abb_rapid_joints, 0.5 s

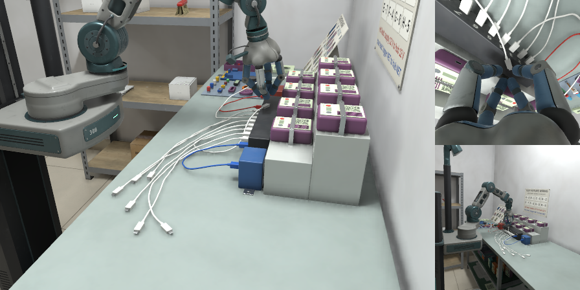R joints -61 48 25 97 -10 44 -68, 579 290 930, 19 17 -97, 1 98 17, 18, tips 0 -26 157, 26 0 157, 0 11 157, -11 0 158. Torso joints 572. Base. Camera 743 -795 1276, -26 86 -44, 96 28 -1
MoveAbsJ [-61.1,48.5,25.0,97.4,-10.1,44.5,-67.9], vmax, fine, tool0;
g_MoveTo 18.2;
Set_thumb [0.0,-26.4,157.3];
Set_index [26.4,0.0,157.4];
Set_middle [0.0,10.8,157.4];
Set_ring [-11.4,0.0,157.6];
Set_torso [572.0];
Set_base [0.0,0.0,0.0];

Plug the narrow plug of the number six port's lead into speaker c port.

MoveAbsJ [-59.8,45.6,31.0,90.9,-9.6,50.9,-79.9], vmax, fine, tool0;
g_MoveTo 15.4;
Set_thumb [0.0,-26.4,157.2];
Set_index [26.0,0.0,157.3];
Set_middle [0.0,7.8,155.8];
Set_ring [-7.9,0.0,156.6];
